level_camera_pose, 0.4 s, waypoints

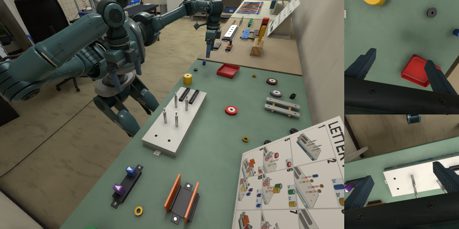R -172 300 499, 0 100 0, 44 0 90, 110. L 198 371 879, 0 100 0, 36 0 93, 90. Base. Camera 542, -3 70 71, 100 5 0
R457575375500600500544500590110 L550593470500600500536500593090 B500500500

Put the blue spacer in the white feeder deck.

L552611507501600499502501600038
